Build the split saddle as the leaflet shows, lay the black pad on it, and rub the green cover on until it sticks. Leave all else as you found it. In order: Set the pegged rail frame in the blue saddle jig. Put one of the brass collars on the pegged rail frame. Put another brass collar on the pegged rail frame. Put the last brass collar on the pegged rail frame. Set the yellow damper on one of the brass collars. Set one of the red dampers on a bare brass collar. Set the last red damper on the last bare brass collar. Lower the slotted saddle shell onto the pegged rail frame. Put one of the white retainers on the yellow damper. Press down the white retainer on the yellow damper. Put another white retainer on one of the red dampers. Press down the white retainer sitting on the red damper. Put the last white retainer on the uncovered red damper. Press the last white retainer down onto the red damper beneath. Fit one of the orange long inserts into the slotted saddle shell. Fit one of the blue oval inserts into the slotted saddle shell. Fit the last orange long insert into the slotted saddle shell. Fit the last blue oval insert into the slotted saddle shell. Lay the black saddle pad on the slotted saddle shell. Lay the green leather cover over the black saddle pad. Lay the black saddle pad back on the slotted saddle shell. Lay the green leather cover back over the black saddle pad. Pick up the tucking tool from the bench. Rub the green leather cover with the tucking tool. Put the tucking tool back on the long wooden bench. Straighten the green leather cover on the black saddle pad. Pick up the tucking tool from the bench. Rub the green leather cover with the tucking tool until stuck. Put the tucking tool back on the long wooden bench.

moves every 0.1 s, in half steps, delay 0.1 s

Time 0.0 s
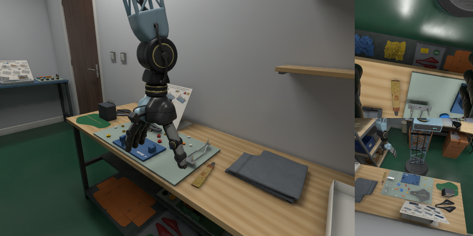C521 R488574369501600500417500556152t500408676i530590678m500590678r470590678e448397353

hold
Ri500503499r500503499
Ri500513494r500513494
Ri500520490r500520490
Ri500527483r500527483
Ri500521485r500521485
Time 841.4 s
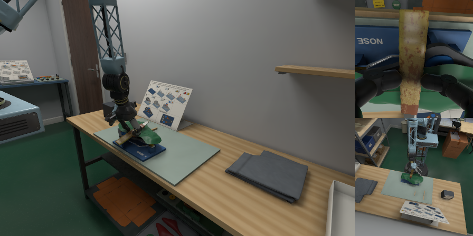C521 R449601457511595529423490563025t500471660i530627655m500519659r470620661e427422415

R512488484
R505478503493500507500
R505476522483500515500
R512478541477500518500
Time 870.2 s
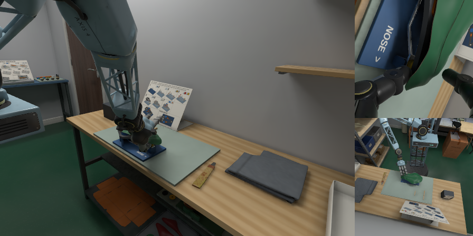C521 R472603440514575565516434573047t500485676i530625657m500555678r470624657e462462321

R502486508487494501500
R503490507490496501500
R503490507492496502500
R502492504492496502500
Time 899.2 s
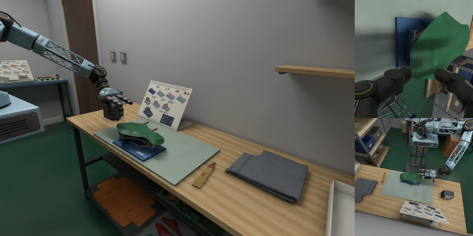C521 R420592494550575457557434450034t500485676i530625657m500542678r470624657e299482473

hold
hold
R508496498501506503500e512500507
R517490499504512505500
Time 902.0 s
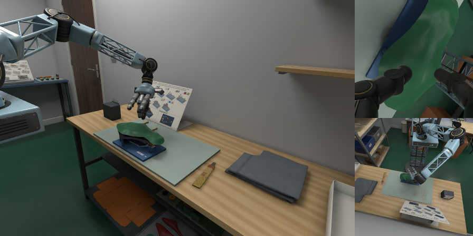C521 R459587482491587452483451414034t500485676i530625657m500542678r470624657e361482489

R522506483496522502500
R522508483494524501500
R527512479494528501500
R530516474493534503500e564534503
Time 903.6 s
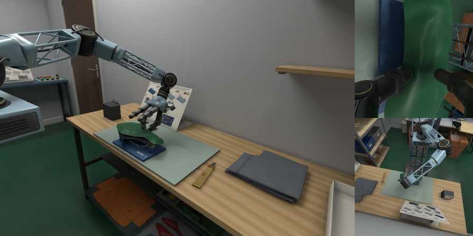C521 R467600471467582453453442433034t500485676i530625657m500542678r470624657e385496490

R498498496
R498498499
hold
hold
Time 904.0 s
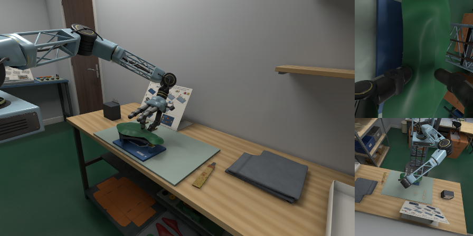C521 R467600471467582453453442433034t500485676i530625657m500542678r470624657e385496490

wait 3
R499500497
R496498495
R496498495
R496498495
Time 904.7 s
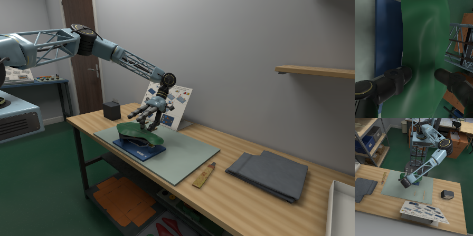C521 R466600470467582453453442433034t500485676i530625657m500542678r470624657e384495490

R496500495
hold
hold
R498500499t500501500
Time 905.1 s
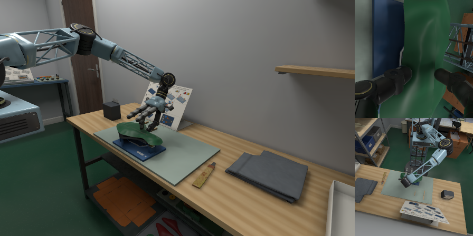C521 R466600470467582453453442433034t500485676i530625657m500542678r470624657e384495490

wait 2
Rt500501499
R499500497t500502499e499508502
R499500494
R498498492
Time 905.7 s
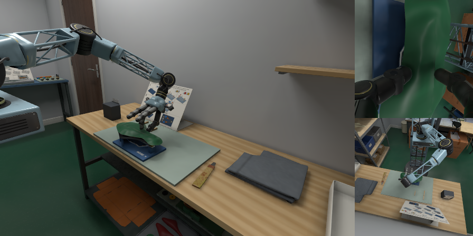C521 R466600469467582453453442433034t500485676i530625657m500542678r470624657e383496491

R498498492t500503499
hold
Rt500505499
R498500496t500506498
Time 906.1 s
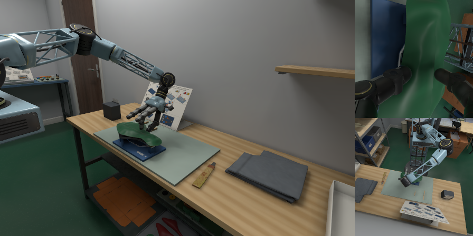C521 R466599469467582453453443433035t500484676i530625657m500542678r470624657e383495491

Rt500507498
hold
R502500501t500508497
R507498507
R515494517
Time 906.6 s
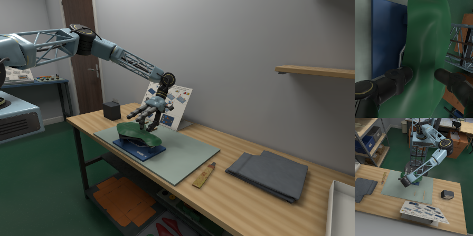C521 R467599469467582453453442433029t500490674i530625657m500542678r470624657e384496490

R521486523504496498500t500499500
R525474521509492494500t500495502
R526462519514488492500
R526460512515484491500t500496502
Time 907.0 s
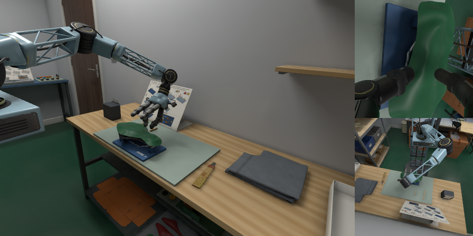C521 R472594474472585456455448428031t500488675i530625657m500542678r470624657e385491489

R521464504515482491500
R515468498515480491500e473460495
R513474494514482492500t500499500
R509480494510486495500
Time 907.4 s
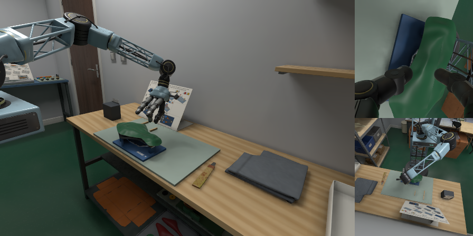C521 R476588474483591463463459417033t500486676i530625657m500542678r470624657e380482488

R505486496509490496500
R504492498505494496500
R501496498501498498500
R500500500
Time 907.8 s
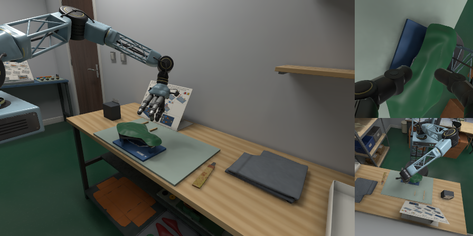C521 R477586473487593466466464413033t500486676i530625657m500542678r470624657e379478487

hold
Rt500499500
Rt500489504m500507502
Rt500468508m500523504
Rt500438505m500535502
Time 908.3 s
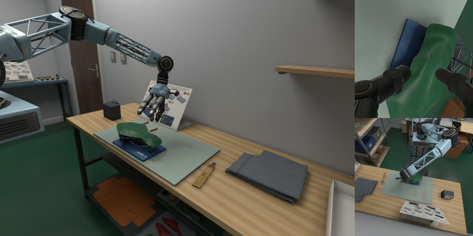C521 R477586473487593466466463413053t500475680i530625657m500551681r470624657e379478487

Rt500437498m500534499
Rt500450492m500526496
Rt500473492
Rt500487495
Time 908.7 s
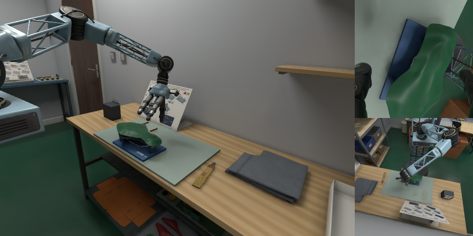C521 R477586473487593466466463413152t500413678i530625657m500588679r470624657e379478487

hold
R501498498500498500500t500499499m500499500
R505496496503492499500t500504499m500496499
R507492493506484499500t500507499m500492499
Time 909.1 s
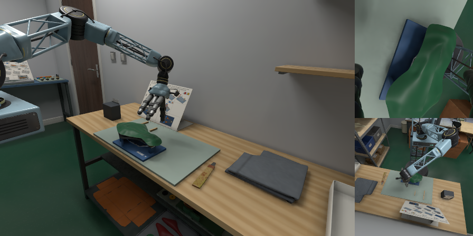C521 R477585473488593466468464412152t500410677i530625657m500587679r470624657e379478487

R510490488508476498500t500509499m500491499
R514486485509472496500t500510500m500490500
R517484485511468498500t500509500m500490500
R516484482513464499500t500508500m500490500e495456482
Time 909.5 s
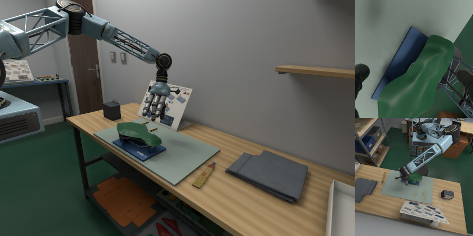C521 R480583470496596471487471405130t500422676i530625657m500575678r470624657e378470484

R517484480513464499500t500506500m500489500
R519484481511464498500t500506499m500489500
R520484480510464499500t500507499m500489500
R520486480511464502500t500508499m500489500
